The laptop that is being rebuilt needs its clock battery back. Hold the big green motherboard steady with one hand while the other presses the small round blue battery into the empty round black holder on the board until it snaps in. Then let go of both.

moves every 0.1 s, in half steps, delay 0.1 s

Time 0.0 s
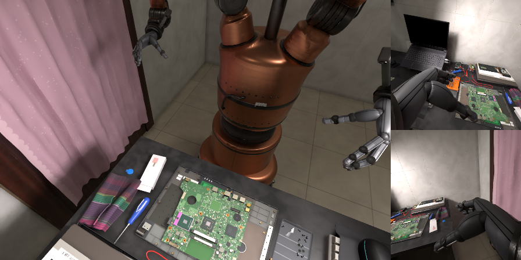C547 R463595427540547421415487449080t513490603i518589604m503590605r489590602e476506485 L571580320419558503494487599081t513510603i518411604m503411605r489410602e625497395

hold
Rm500499500
Ri498500500m500484499r500491501
Ri496500500m500463488r500464495
Ri496500500m501453468r502446473
Ri497500500m502464463r502456456
Rm502483472r502479460
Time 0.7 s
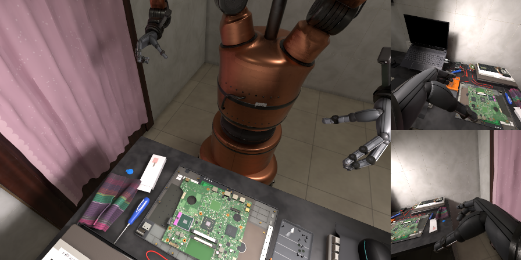C547 R463596427540547421415487449062t513490603i514589604m504541578r491537578e476506485 L571580320419558503494487599081t513510603i518411604m503411605r489410602e625497395

hold
Rm500498494
Rt500501500i500499500m500500496r500500497
R498502491501498502500t500508501i499491500 L496504501
R495506478505496506500t500512496i500487494 L490510503
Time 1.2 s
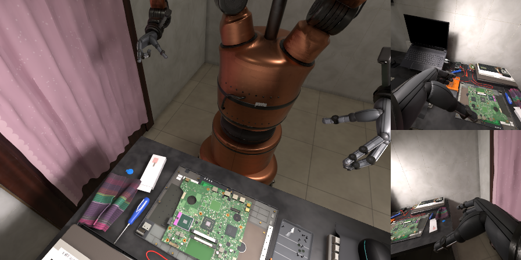C547 R463596426540548422415487448056t513492604i513586604m505536563r491533556e476506485 L571580321419558503494487599081t513510603i518411604m503411605r489410602e624497394

R490514456510490512500t500515490i500485488 L478524508497502500500
R483524433514486517500t500513487i500489488 L466538513494502499500
R479532416519482520500t500510490i500490493 L459548516494502499500
R478534409522480523500t501511494i501491497 L454552517494504499500
R480534407521480525500t499501500i500499499 L454552517493504498500
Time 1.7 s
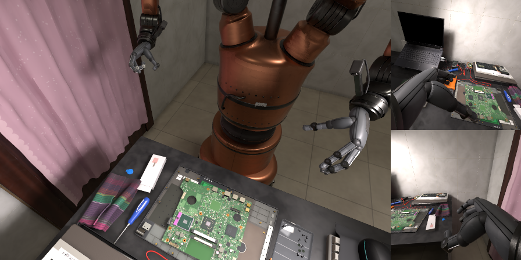C547 R458603408541565436426482435026t513512591i513565592m505537562r491533555e472509475 L561590324419559503497491600081t513510603i518411604m503411605r489410602e618502388

R481536409521482525500t501510498i502490497m500500498r500501498 L456552516493502498500
R478538409521482525500t500502499i501497499m499500500r500501500 L457554517494502499500
R478540409522480523500t501509497i502490497m500500498r500501499 L457556517496504498500
R480542410523480525500t501500500i499502501m500500501r500500501 L457556517496504498500e443538472
R481542409522480526500t500502500i500497500m501500500 L457556517494504499500
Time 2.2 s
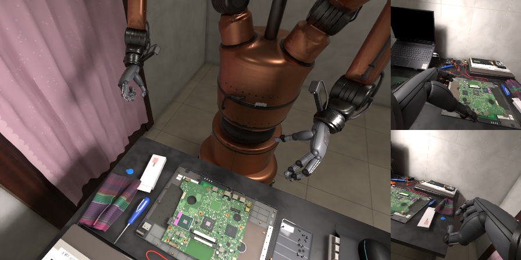C547 R454613387536582455442481420014t514520589i515557589m505537561r491534554e470515462 L551604328420560502499495600081t513510603i518411604m503411605r489410602e608508381

R481544412521480525500t500497501i499505502m500500501 L459556516494504499500
R482548413521480525500m500500501 L460558515494502499500
R482550413521482525500 L460558515494502499500
R482552416521482525500 L463558515494504499500
R483558420521480525500 L466560513493504498500
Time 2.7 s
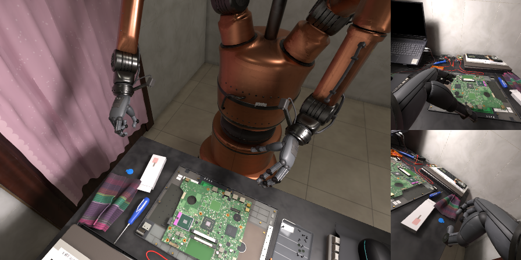C547 R448629362520596480464488407019t514517590i514561591m505536562r491534555e471530438 L539621332420561502503501600081t513510603i518411604m503411605r489410602e592523373

R484564425521480525500 L469564513494504499500e454560486
R487566435519482523500 L475562511494502499500
R492564450518484521500 L481556508494502499500
R494550468514488517500 L490540506
R500536484509492511500 L495528504497502500500
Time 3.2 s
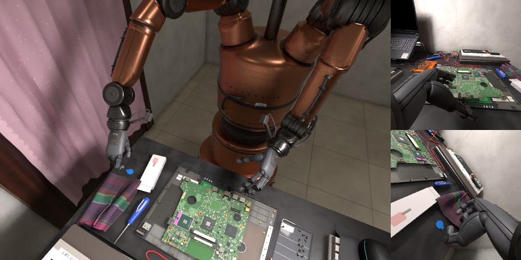C547 R445644348504600497480498402019t514517590i514561591m505536562r491534555e480546420 L533635334421561501505505600081t513510603i518411604m503411605r489410602e584536370

R500520497504496507500 L498514501
hold
R498500501
hold
Rt500501500i500499500
R501500502500492500500t500502500i500498500
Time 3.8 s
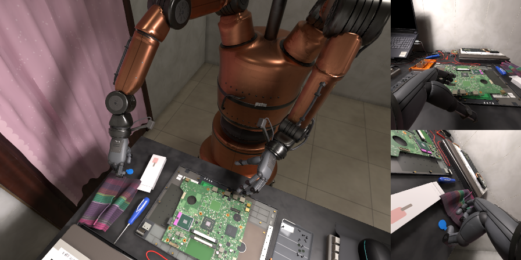C547 R445648347500600500483500401019t514517590i514561591m505536562r491534555e483552416 L533638334421561501506506600081t513510603i518411604m503411605r489410602e583540369

R503502503500482503500t500506498i501494498m500500498r500500498
R503504503499472506500t500503499i500497499m500500499r501500500
R503506503499466506500t501506498i501494498m500500498r500500498
R503506503498464507500t500498501i499502501m500500501r500500501
R504506505498462507500
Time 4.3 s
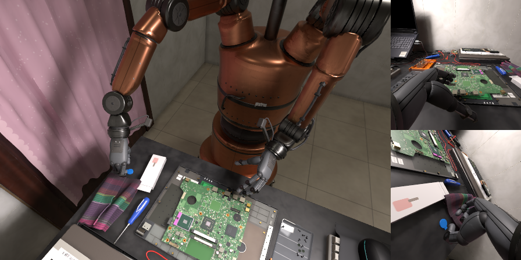C547 R445649347496600499505499400010t514523589i515556590m505537561r492534554e480555418 L533638334421561501506506600081t513510603i518411604m503411605r489410602e583540369

R504504505498462507500
R504506505498464507500i500502501
R503506503499464506500
R501504502499464506500
R501506504499468506500
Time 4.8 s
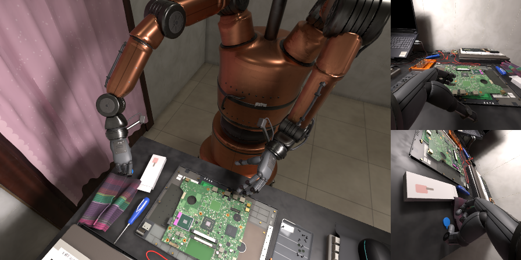C547 R446651348491599495539499408016t514520590i514559592m505537562r492534555e478562419 L533638334421561501506506600081t513510603i518411604m503411605r489410602e583540369

R501504504499472506500
R501502502498482504500
hold
hold
R500500500
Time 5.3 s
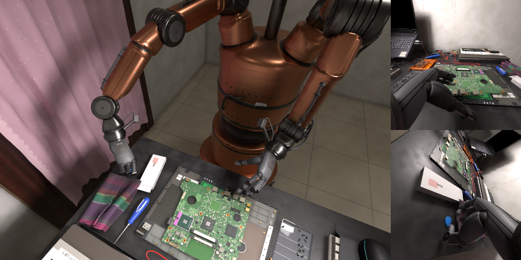C547 R446652348488599492554500416016t514520590i514560592m505537562r492534555e478566419 L533638334421561501506506600081t513510603i518411604m503411605r489410602e583540369

R501508502
R501514502
R501516502
R500514500
R500512500
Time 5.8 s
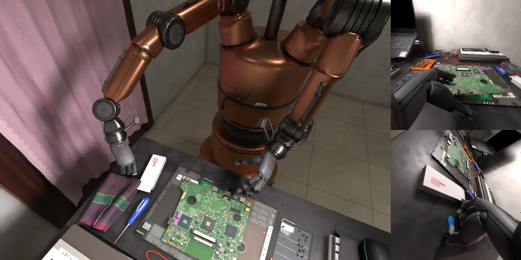C547 R446655348488599492554500416016t514520590i514560592m505537562r492534555e478570419 L533638334421561501506506600081t513510603i518411604m503411605r489410602e583540369

R500508500
hold
hold
Rt500505500i500495500 L500500500
hold
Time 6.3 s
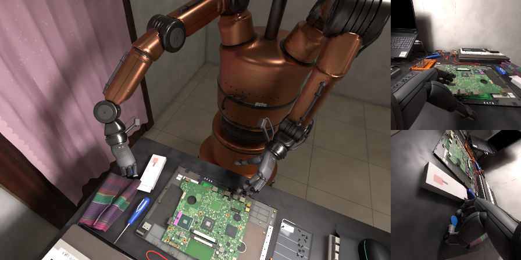C547 R446656348488599492554500416015t514520590i514559591m505537562r492534555e478571419 L533638334421561501506506600081t513510603i518411604m503411605r489410602e583540369

Rt501504500
Rt501502500i501495500
hold
Rt500502500i500496500
Rt500499500i500499500
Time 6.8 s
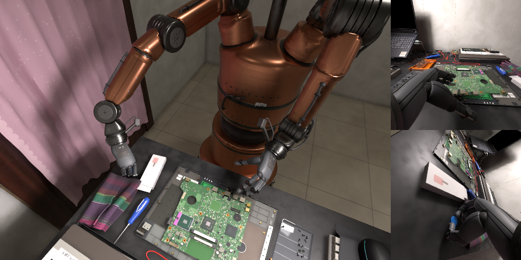C547 R446656348488599492554500416008t515524591i515553591m505537562r492534555e478571419 L533638334421561501506506600081t513510603i518411604m503411605r489410602e583540369

Rt500501499i500498499m500500498r500500498
Rm500500497
R498494501t500503499i500497499r500500498
R498488501m500500497r500500498
R500480500m500500497r500500498
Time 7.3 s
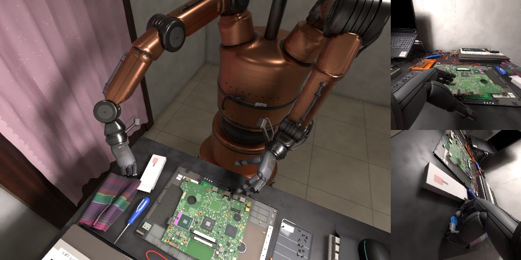C547 R445655348488599492554500416008t515524591i515553591m505537559r492534553e478570419 L532638334421561501506506600081t513510603i518411604m503411605r489410602e583540369

R502476499t500503499i501496499r500500498
R502470499m500500498r500500498
R500464500
R498468501
R500474500
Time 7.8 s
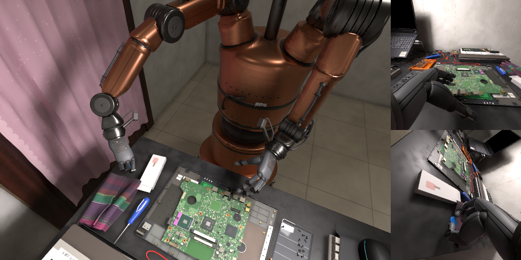C547 R445648348488599492554500416008t515524591i515552592m505537556r492534550e478562419 L533638334421561501506506600081t513510603i518411604m503411605r489410602e583540369

R501484502e505484496
Re505494493
hold
R500500500
R502500499
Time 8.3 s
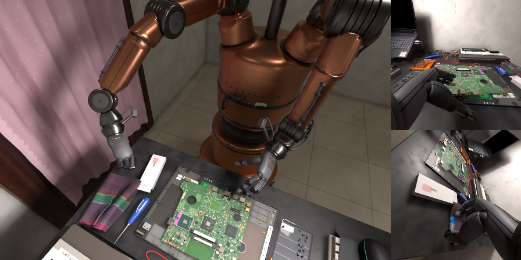C547 R446646348488599492554500416008t515524591i515552592m505537556r492534550e479559419 L532638334421561501506506600081t513510603i518411604m503411605r489410602e583540369

R507494496500498500500
R519486492
R541482481500496503500
R565484469498494504500
R584486461497494505500
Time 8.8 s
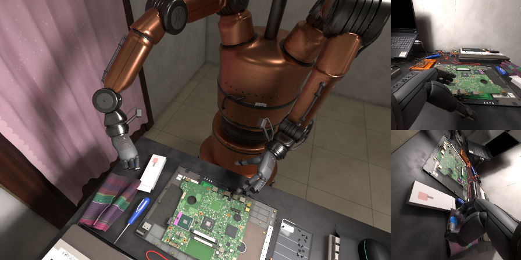C547 R454643344487599491556500417008t515524591i515552592m505537556r492534550e482554416 L532638334421561501506506600081t513510603i518411604m503411605r489410602e583540369

R595488455495494504500
R598490455495492504500
R596492453497492505500
R598494452497492505500e551486470 L500504503
R601496452495492504500e552492469 L500510503
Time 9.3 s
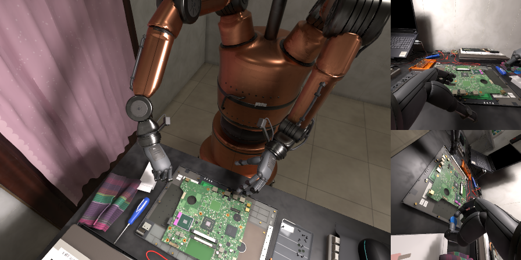C547 R480641332483598487562500421008t515524591i515552592m505537556r492534550e493547410 L532639334421561501506506600081t513510603i518411604m503411605r489410602e583541369

R599496454495492504500 L500516503
R599496454497492505500 L500518503
R599498454498492504500 L500520503
R598498452495492504500 L501518502
R598502455495494504500 L500518500
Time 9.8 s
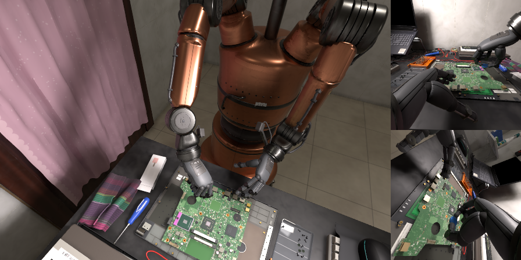C547 R507640319481596482567500426008t515524591i515552592m505537556r492534550e508548403 L533644335421561501506506600081t513510603i518411604m503411605r489410602e582545368

R598502455495494504500 L498520501
R588504458497494505500 L500518500
R574506464497494505500 L501516502
R553508474497494503500
R531508484 L498508501
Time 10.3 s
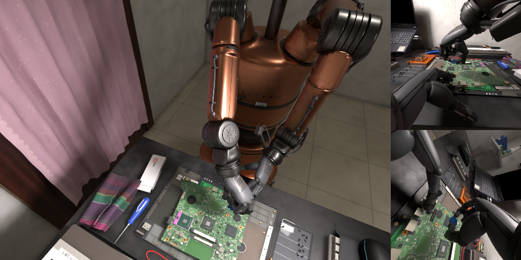C547 R527641310478595478571500430008t515524591i515552592m505537556r492534550e522553399 L533647335421561500506507600081t513510603i518411604m504410605r493409602e582549367

R512506493 Lr497501501
hold
Lr496502501
Lr494502501
hold
Lr495502501
Lr494502501
R499500498 Lr494503501
hold
R499500498 Lr493503501
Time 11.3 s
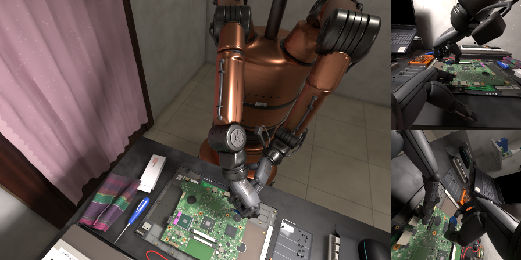C547 R530642308479595478572500430008t515524591i515552592m505537556r492534550e525556398 L532647335421561499505508600081t513510603i518411604m504410605r492409602e581549367

hold
Lr493503501
R500508500 Lr492503501
R500520497
R500532497 Lr492504502
R500540497 Lr492504502
R500538497
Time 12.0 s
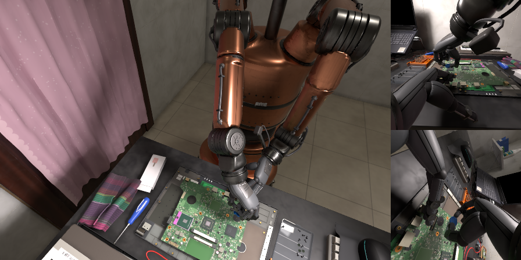C547 R530646308478595478572500430008t515524591i515552592m505537556r492534550e525560398 L532647335421561499506509599081t513510603i518411604m503410605r491409602e581549367

R499528498 Lr491504501
R500518500
R500512500
R499510498
R499508498
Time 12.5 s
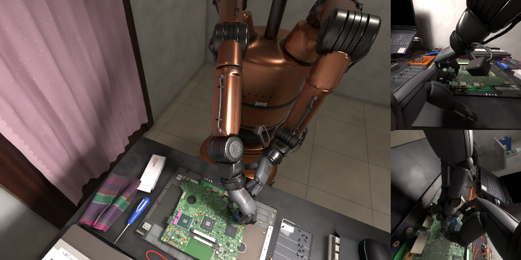C547 R530653308479595478572500430008t515524591i515552592m505537556r492534550e525567398 L532646335421561499506509599081t513510603i518411604m503410605r490410602e581549367

R500506500
hold
hold
hold
R502502499t500501499i500498499
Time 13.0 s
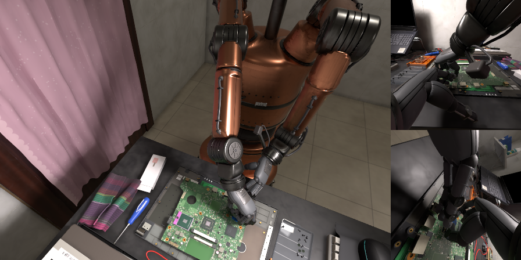C547 R530653308479595478572500430008t514524591i515552592m505537556r492534550e525568398 L532646335421561499506509599081t513510603i518411604m503410605r490410602e581549367

R500500497t499500500i500499500
R500498497t500498500i500502500
R499496498t500495500i500505500 Lr491504501
R500492500t499494501i499506500
R500488500t499498500i499505500m500500502r500500502
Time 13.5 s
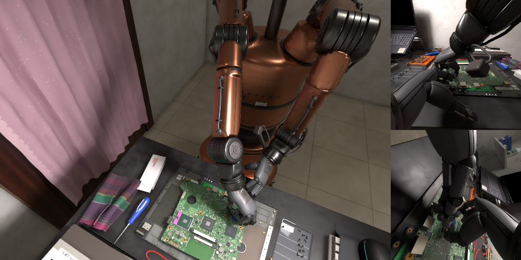C547 R530653308479595478572500430013t514521591i515555592m505537556r492534550e525567398 L532646335421561499506509599081t513510603i518411604m503410605r490410602e581549367

R500478497m500500504r500500504e508476501
R499472498t500501499m500500505 Lr492504501
R502480499m500500504r500500503
R500494500
hold
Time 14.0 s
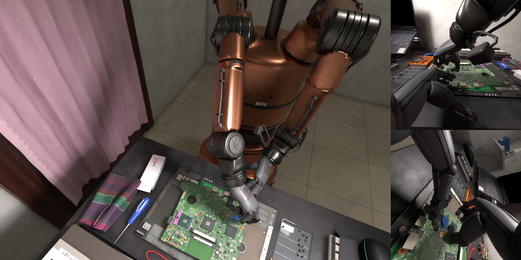C547 R530648308479595478572500430016t514519590i514559592m505536561r492534554e526562398 L532646334421561499506509599081t513510603i518411604m503410605r489410602e581549367

Rm500500501r500500501
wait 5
R499502498t501505500i501495500 Lr492504502
R496504498
R496506498i500495500
R497508500i500495500
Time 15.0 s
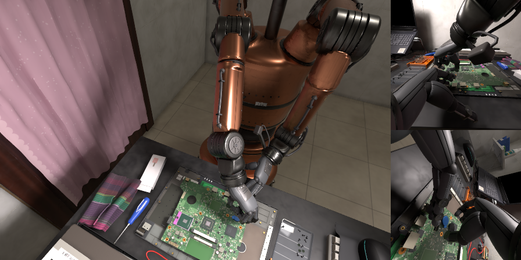C547 R529649308479595478572500430009t515524590i515554592m505536562r492534555e526563398 L532646335421561499506509599081t513510603i518411604m503410605r489410603e581549367

R499510498t500501500i500495500 Lr492504501
R499510498t500498500i501495500
R500510500t500496500i501495500
R500510500i501495500 Lr492504500
R502510499i500495500
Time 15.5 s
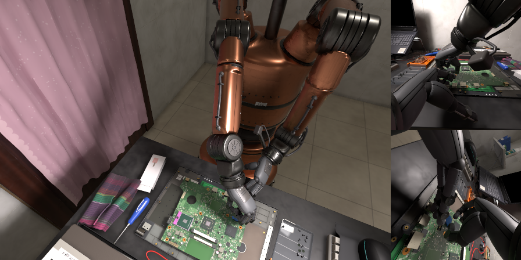C547 R529651308479595478572500430007t515522590i516547592m505536562r492534555e525566398 L532646334421561499506509599081t513510603i518411604m503410605r489410603e581549367

R500508497t499500500i500497499
R499508498t500504499i500498498
R500508500t500504500i500497499
R500508500t500505500i500498500
R500508500t500504501 Lr493504501
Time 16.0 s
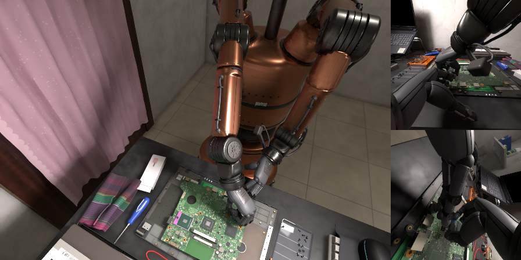C547 R529653308479595478572500430002t514525590i516543591m505536562r492534555e525568398 L532646334421561499506509599081t513510603i518411604m503410605r489410602e581549367

R500512500t500505500
R500516500t500505500 L503514500r493504502
R500522500t500506500
R500526500
L501514502
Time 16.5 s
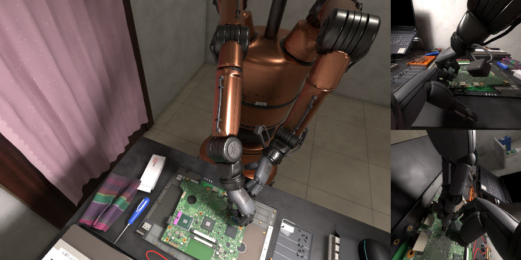C547 R529653308478595477572499430000t514528590i516542590m505536562r492534555e526569398 L532646335421561499506509599081t513510603i518411604m503410605r489408602e581549367

Lr493506502
Rt501505501 L501512502r493507502
Rt501501500 Lr493508502
R498522501t501503499i500499500m500500499r500500499
R500512500t501498501i499505502 Lr493509502
R500498500t500492502i498516503m499500500r500499500
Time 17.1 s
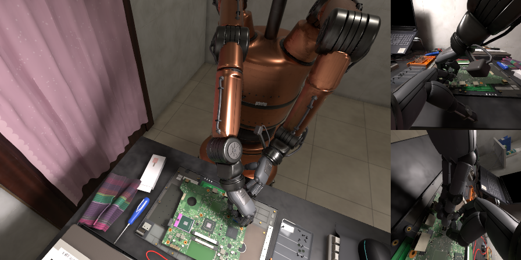C547 R529653308479595477572500430000t514528589i516542589m505536562r492534555e526569398 L532646334421561499506509599081t513510603i518411604m503410605r489408602e581549367

R500486500t499488502i497519502m500500501r500500501 L500504500r493509502
R500474500t499488501i497522501 L497494500
R500460500t499491500i498512499 L497480500r494508502e499474506
R500448500t500496499 L501462504e502458509
R499438506i500501500 L510440512r498503500e510438512
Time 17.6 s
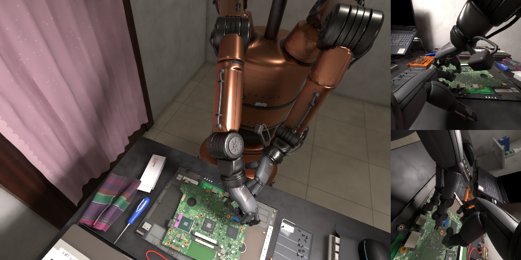C547 R529645307479595478572500430025t513514591i513566591m505536562r492534556e525560398 L532642334421561500506507600081t513510603i518411604m503410605r483416604e581544368

R500430513 L519426523r503496499
R502430522 L531434540r504494499
R502434530 L539446553r505494499
R501442533 L542462553r504496499
R501452533 L538472549r503498499
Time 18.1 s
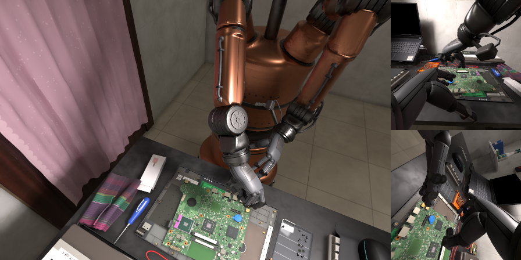C547 R529628313479595477572500430025t513513590i513566591m505536562r492534556e523539402 L540627345421561500506506600081t513511603i518411604m503410605r488411603e587528372

R502470527 L527484535
R501484517 L516492523
R499492508 L507498512e497496503
hold
hold
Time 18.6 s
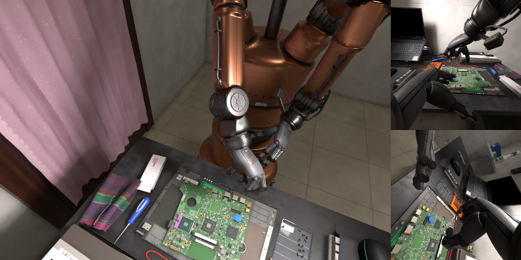C547 R530623318479595478572500430025t513513590i513566591m505536562r492534556e521532404 L544624351421561501506506600081t513511603i518411604m503410605r490410602e589525373

hold
hold
hold
hold
hold
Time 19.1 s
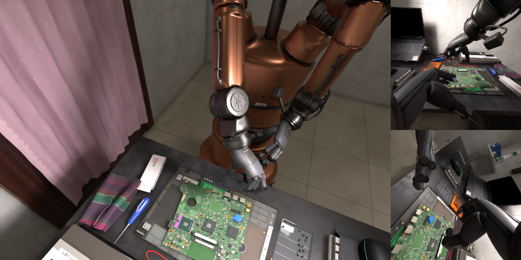C547 R530623318479595478572500430025t513513590i513566591m505536562r492534556e521532404 L544624351421561501506506600081t513511603i518411604m503410605r490410602e589525373

hold
hold
hold
hold
hold
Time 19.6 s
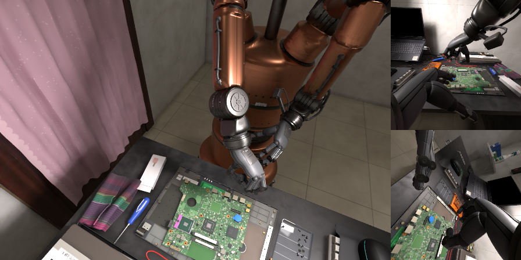C547 R530623318479595478572500430025t513513590i513566591m505536562r492534556e521532404 L544624351421561501506506600081t513511603i518411604m503410605r490410602e589525373

done
